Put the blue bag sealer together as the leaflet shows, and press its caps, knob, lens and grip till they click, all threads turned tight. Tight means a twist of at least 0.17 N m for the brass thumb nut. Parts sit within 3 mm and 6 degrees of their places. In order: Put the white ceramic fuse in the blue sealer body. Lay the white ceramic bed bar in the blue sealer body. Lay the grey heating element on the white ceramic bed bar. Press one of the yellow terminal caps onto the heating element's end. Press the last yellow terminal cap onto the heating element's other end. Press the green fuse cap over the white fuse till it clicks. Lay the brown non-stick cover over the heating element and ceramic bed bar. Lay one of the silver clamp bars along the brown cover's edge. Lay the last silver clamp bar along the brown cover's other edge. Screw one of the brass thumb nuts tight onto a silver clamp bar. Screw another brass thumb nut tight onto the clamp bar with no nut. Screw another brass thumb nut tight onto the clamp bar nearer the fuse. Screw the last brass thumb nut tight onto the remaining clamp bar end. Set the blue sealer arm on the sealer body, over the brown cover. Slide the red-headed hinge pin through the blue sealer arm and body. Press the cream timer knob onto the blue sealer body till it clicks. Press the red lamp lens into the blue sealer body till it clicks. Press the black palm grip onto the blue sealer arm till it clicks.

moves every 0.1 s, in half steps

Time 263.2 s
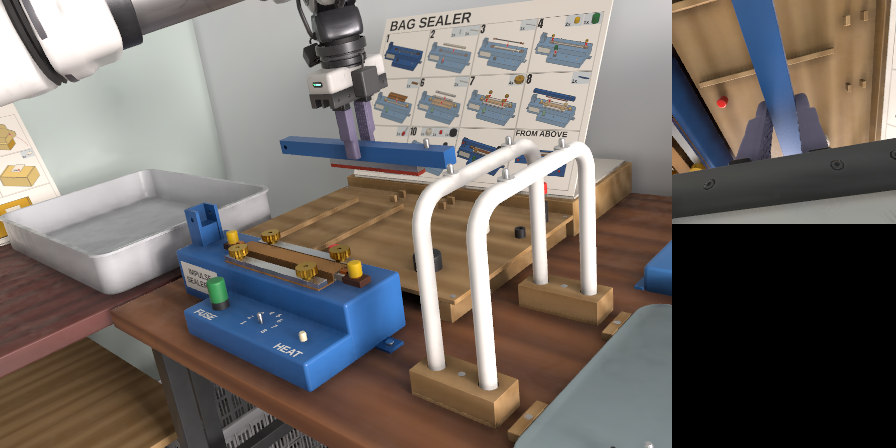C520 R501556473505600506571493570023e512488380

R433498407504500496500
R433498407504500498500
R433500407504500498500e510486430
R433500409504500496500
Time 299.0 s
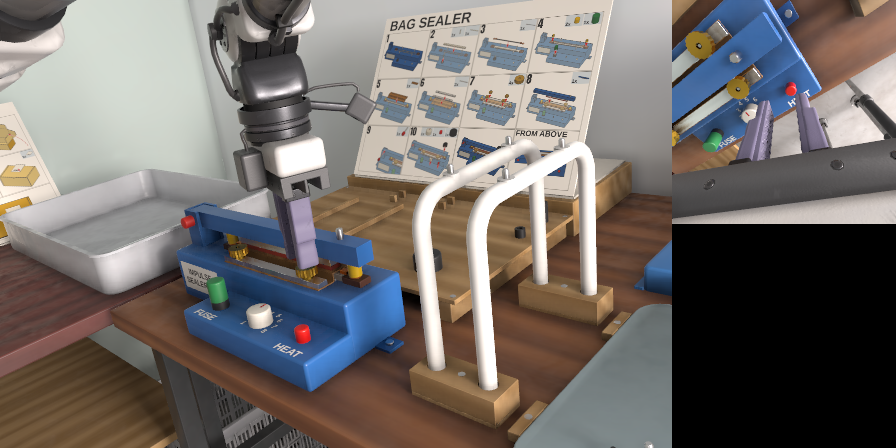C520 R484563401500600500539500408024e509480318

R574468568
R581488575500502500500
R583498575
R583504573
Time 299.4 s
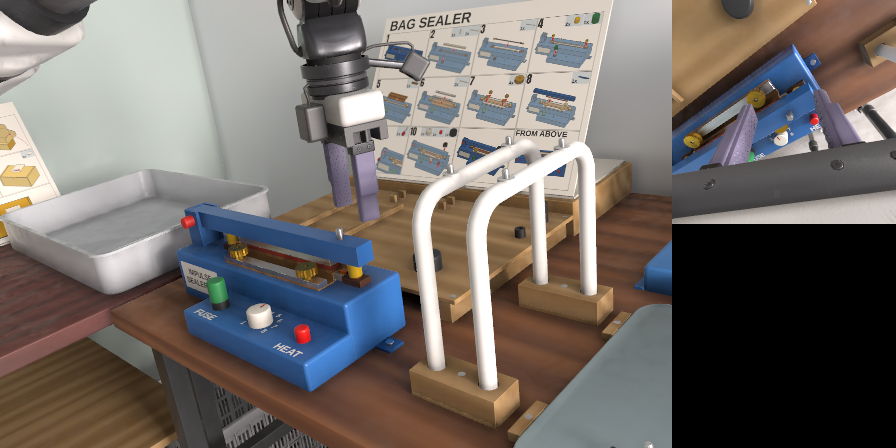C520 R499557415500600500539500408058e513480329

R581514571
R571538562
R558560552
R538570534
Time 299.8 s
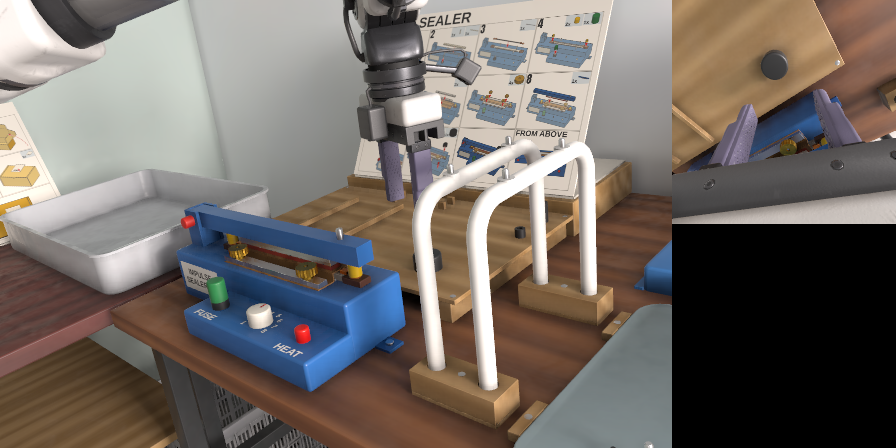C520 R515562429499600499539500408058e516487342

R520568516
R509552505
R502532502
R500516500
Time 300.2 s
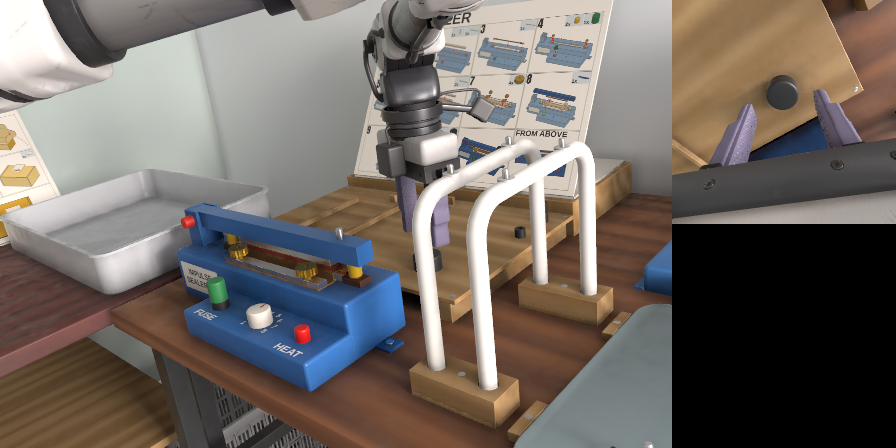C520 R519575432499600500539500408058e517493345

hold
hold
hold
R500508502500502500500
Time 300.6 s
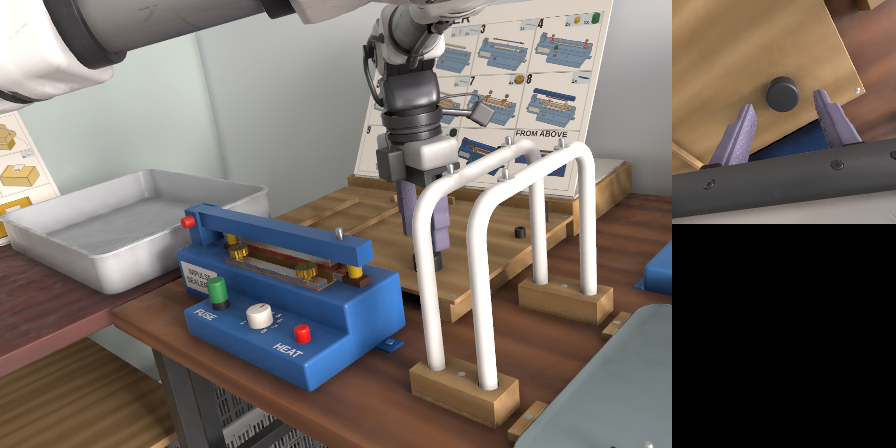C520 R519575432500600500539500408058e518493345

R498518502500504500500
R498528500
R500532500
R500526500
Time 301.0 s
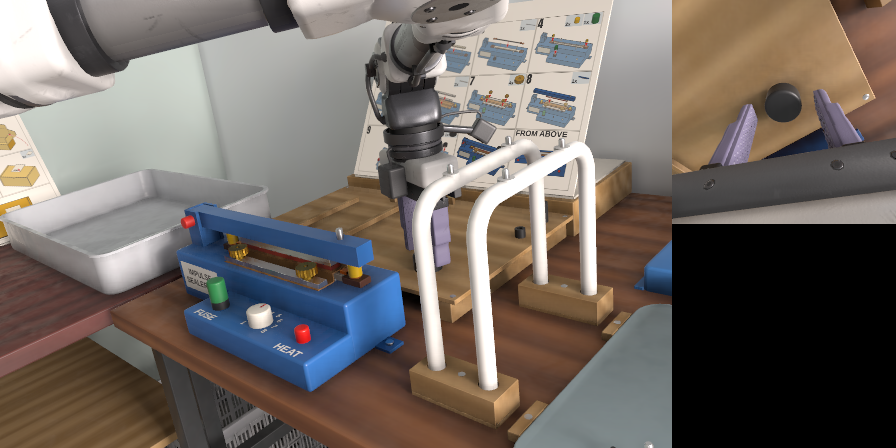C520 R519581432500600500537500407058e518496346

R500518500
R500508500
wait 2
R500500500500500500460
R500500500500500500460
R500500500500500500460
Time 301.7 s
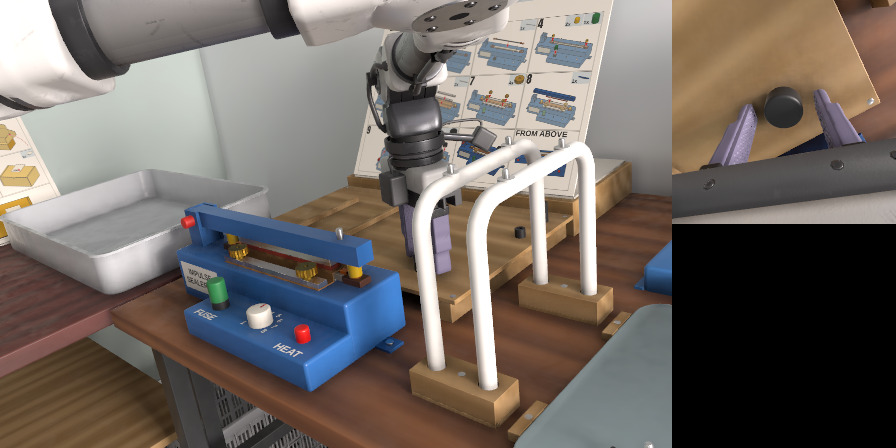C520 R519583432500600500537500407058e518497346

hold
hold
R500500500500500500460
R500500500500500500490
R500500500500500500490
R500500500500500500490
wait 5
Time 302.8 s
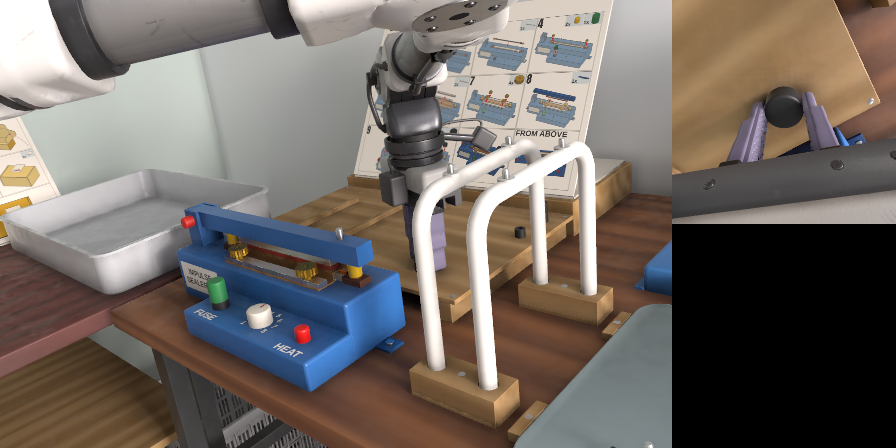C520 R519583432500600500537500407035e518497346

R500486500
R500466500
R498438496e496472486
R493416495e494462483
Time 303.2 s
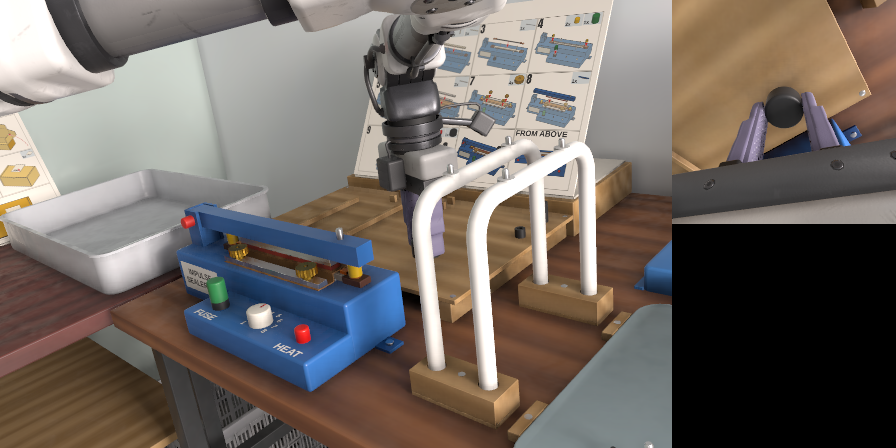C520 R519578432500600500537500407035e518494345

R485404488
R473404479
R456420463
R440442450500502500500
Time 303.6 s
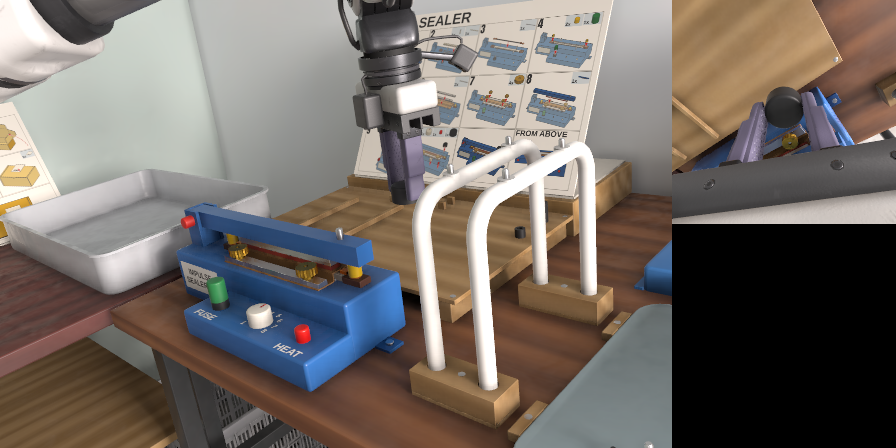C520 R515558429500600500537500407035e515483338

R429470442
R425492438498502502500
R433506445
R447512458
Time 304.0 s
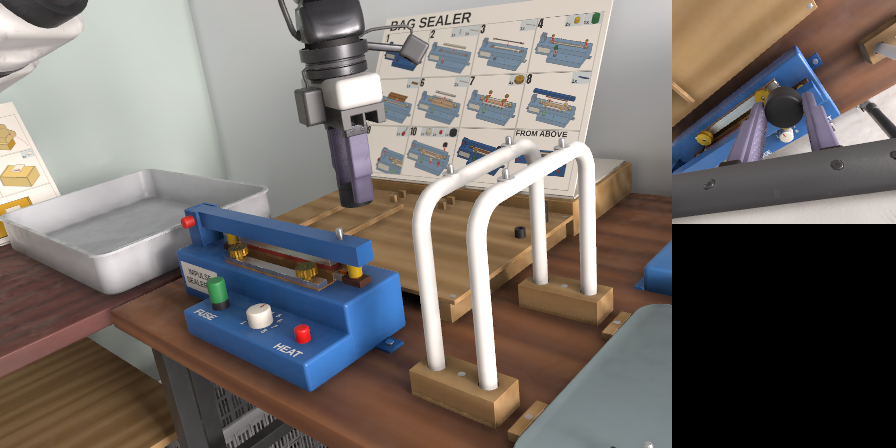C520 R499553415500600500536500407035e511478328

R467518476
R487518489
R498512498
hold
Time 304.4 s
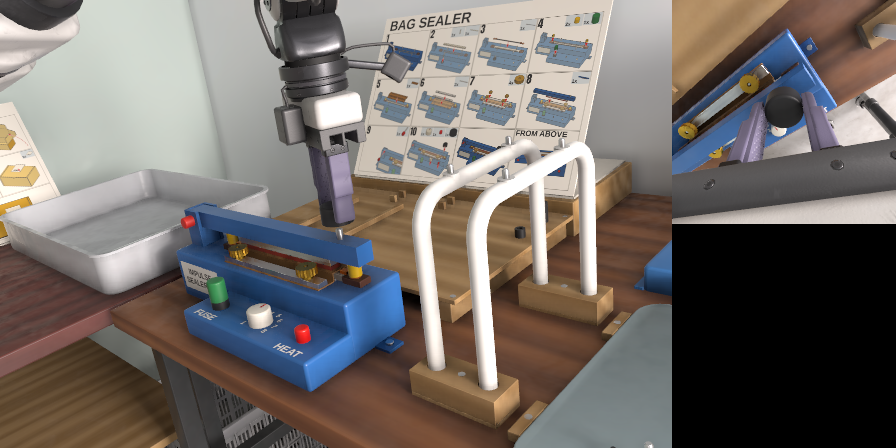C520 R494556412500600500536500407035e511478325

hold
hold
R500506500
R500512500
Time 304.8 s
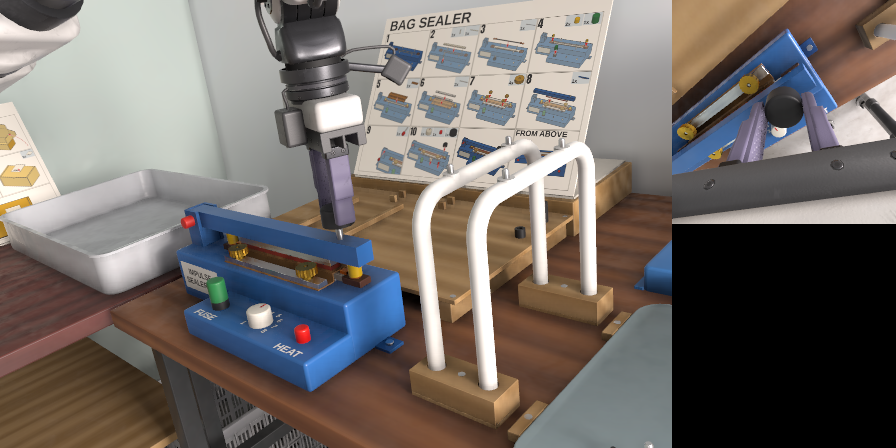C520 R494557412500600500536500407035e511478326

R498514502
R500510502
R500506500
hold
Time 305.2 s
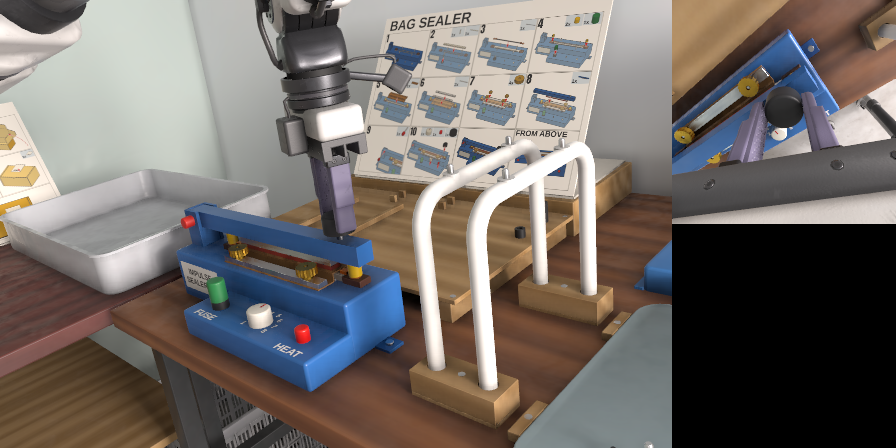C520 R494559412500600500536500407035e512479326

hold
hold
R500506500
R500512500
R500514500
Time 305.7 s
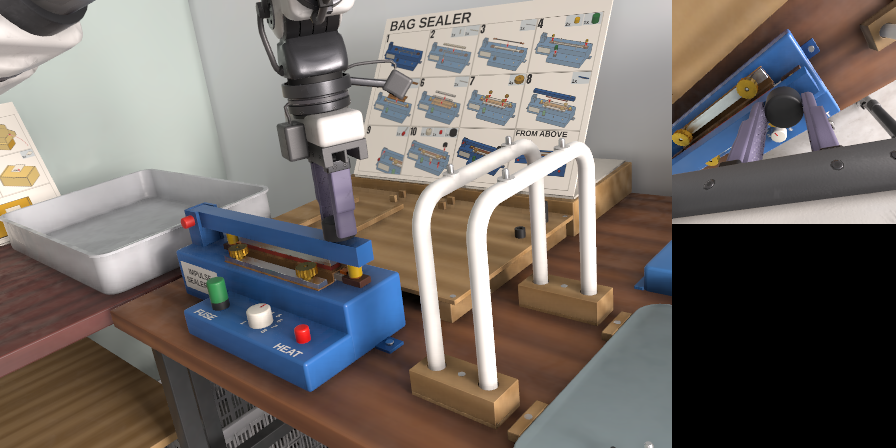C520 R494560412500600500536500407035e512480326

R500514500
R500514500
R500518500
R500520500
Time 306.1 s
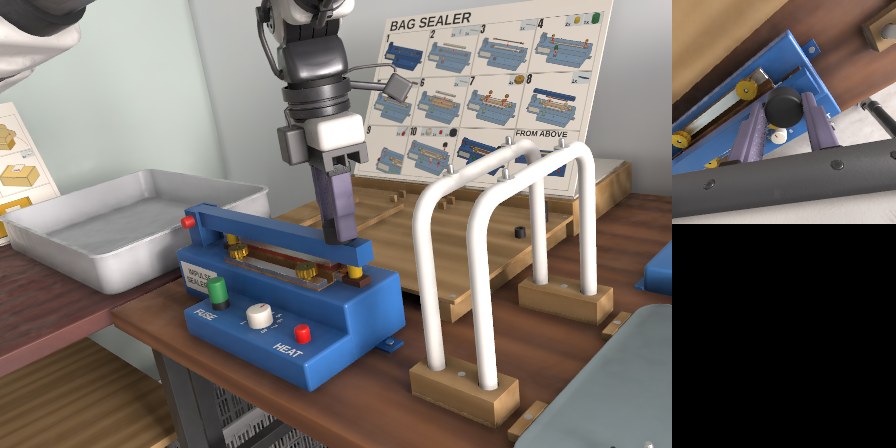C520 R494561412500600500536500407035e512481327

R500516500
R500510500
R500502500
R500496500
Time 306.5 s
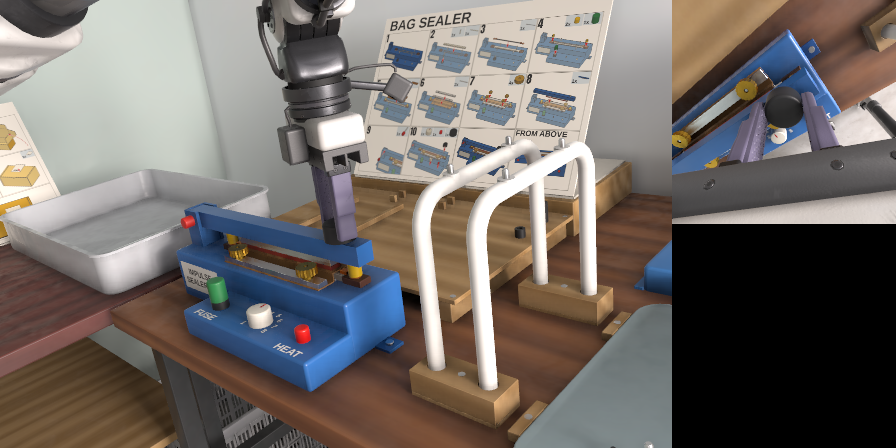C520 R494561412500600500536500407035e512480326

R500490500
hold
hold
hold
R500502502
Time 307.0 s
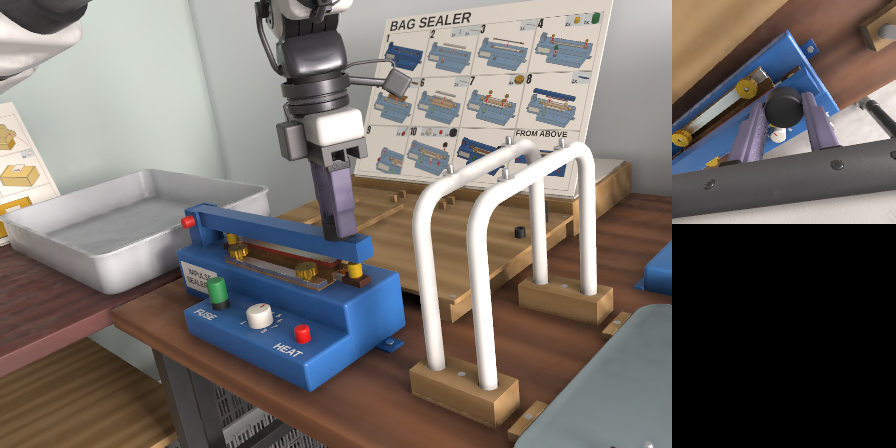C520 R494560412500600499536499407035e512480327

R498506502
R498506500
hold
hold
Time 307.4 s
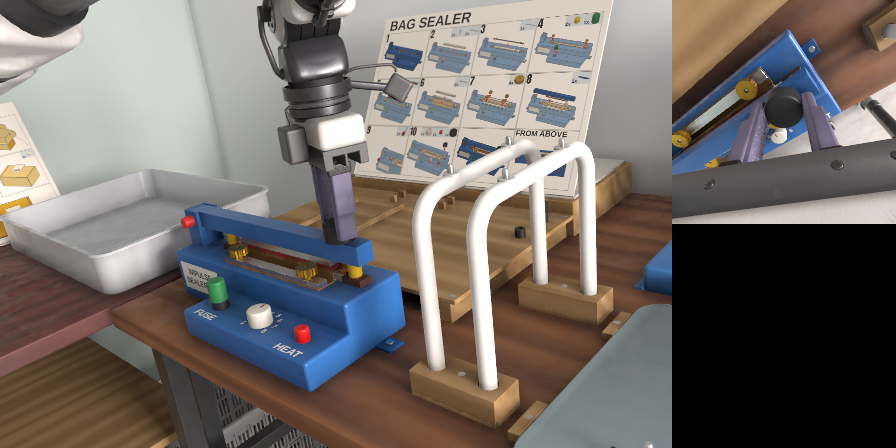C520 R494561412500600500536500407035e512480326

hold
R500500500500500500510
R500500500500500500508
hold
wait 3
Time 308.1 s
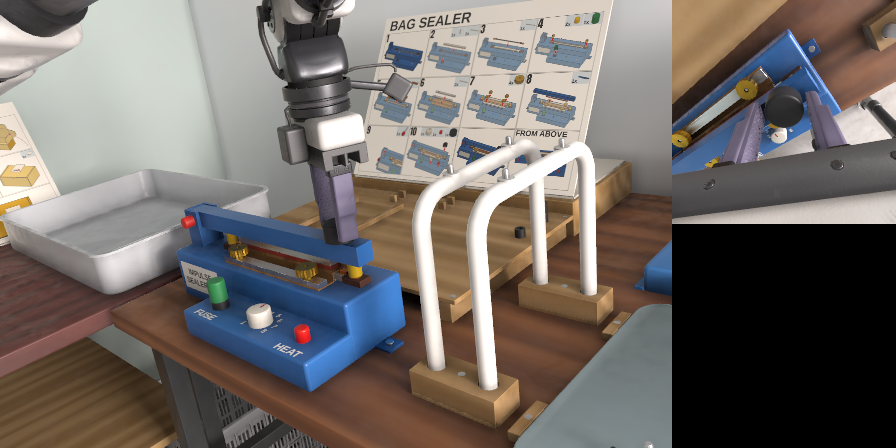C520 R494561412500600500536500407043e512480326

hold
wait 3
R500484500e498498500
R498464500500498500527e495488494
R492440501500490498500e491474491
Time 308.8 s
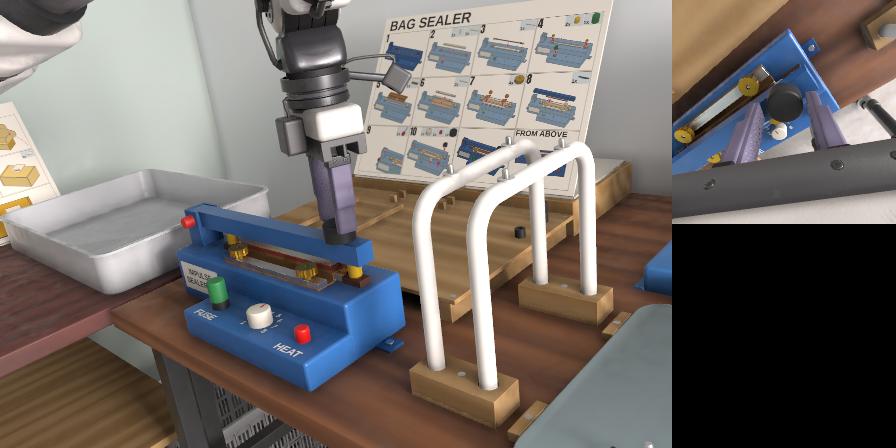C520 R494558412500600500536500407043e511479326

R486428500500480500500e487468493
R477432497500470500500e489476491
R473446497500464500500
R473454497500462500500
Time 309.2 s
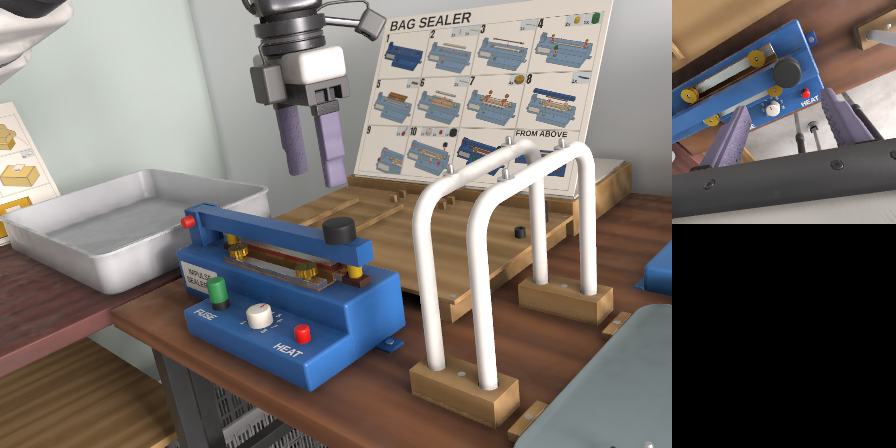C520 R490544412501600500554500416070e509474324

R473454497500460500500
R472454497500460500500
R471454495498462500500
R473454497498462502500
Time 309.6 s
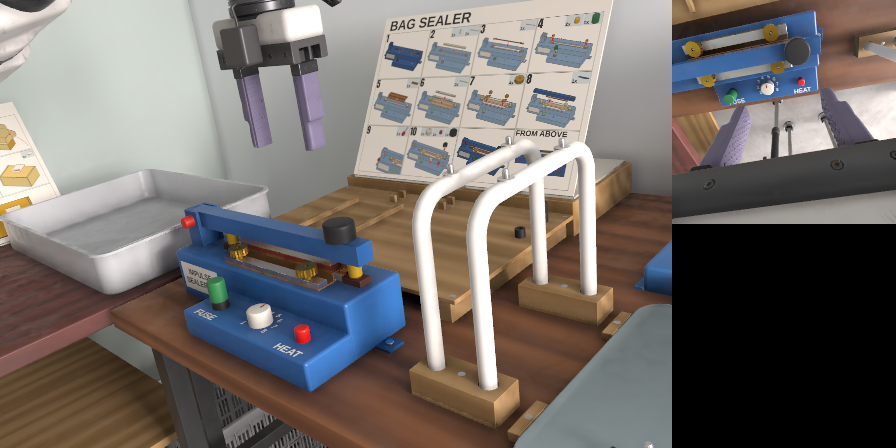C520 R484534411501600500576499435070e508472324

R473456497500462502500
R478462498500468500500
R482470498500474500500
R486480500500482500500
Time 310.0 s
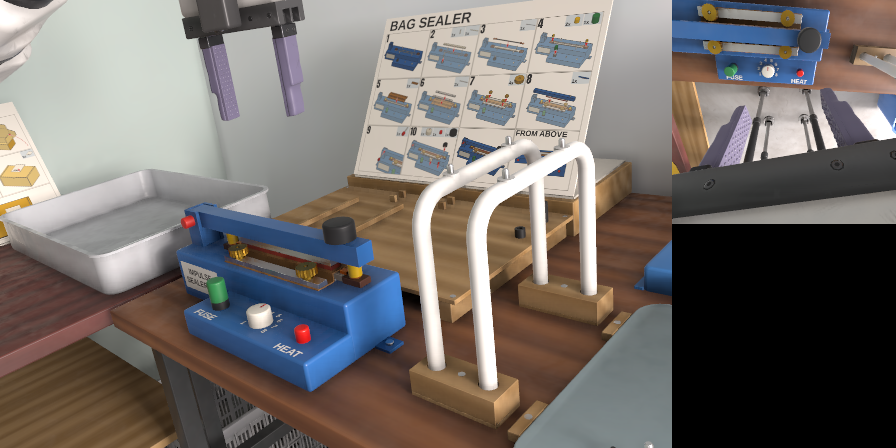C520 R479526410501600500589500454070e508471325

R492488499500488500500
R496494498
hold
hold
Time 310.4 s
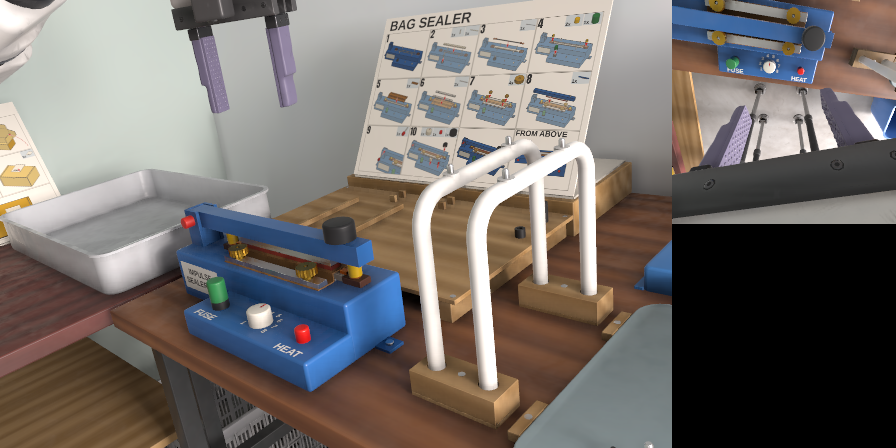C520 R478524410501600500591500459070e508471325

hold
hold
hold
hold
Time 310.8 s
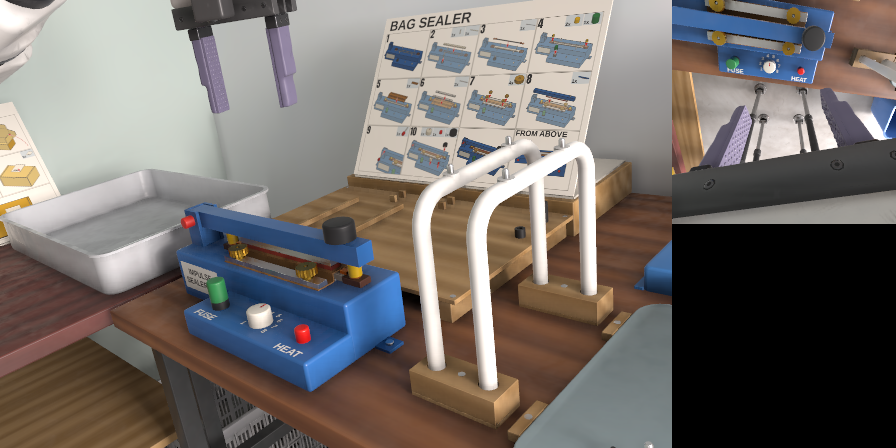C520 R478524410500600500591500459070e508471325

hold
hold
hold
hold
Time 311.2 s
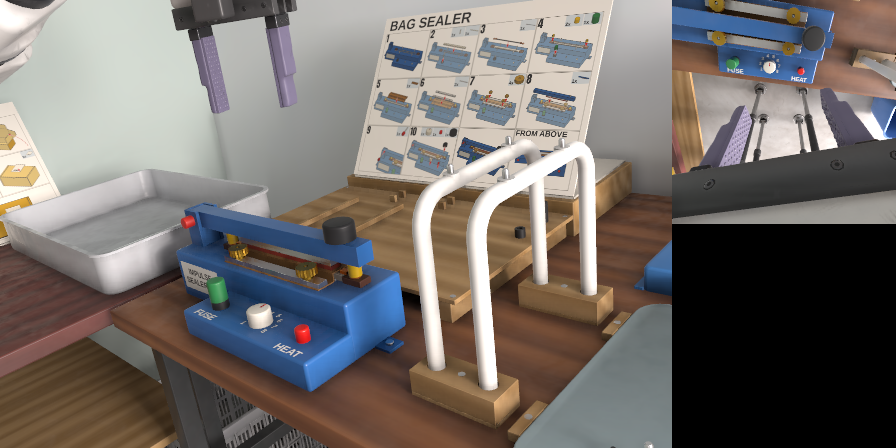C520 R478524410500600500591500459070e508471325

done
